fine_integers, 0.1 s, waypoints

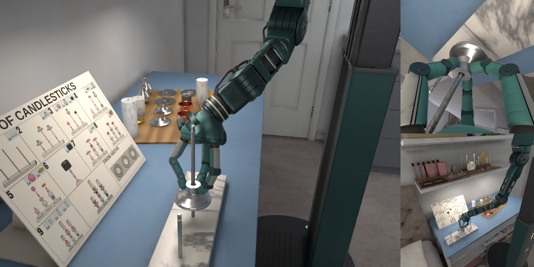R 265 459 862, 7 41 -91, -93 -30 -21, 25, tips 0 -24 152, 12 7 147, -21 12 152. Base. Camera 112 1040 1285, 21 -87 -45, -97 -24 1
26509,45926,86231,-22493,15729,2484,2465,0,-2424,15207,1194,689,14681,-2065,1192,15189,0,0,0

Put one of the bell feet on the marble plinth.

26527,45846,84643,-22614,15821,2340,1045,0,-1229,14749,940,258,14507,-868,-206,14394,-11,0,1
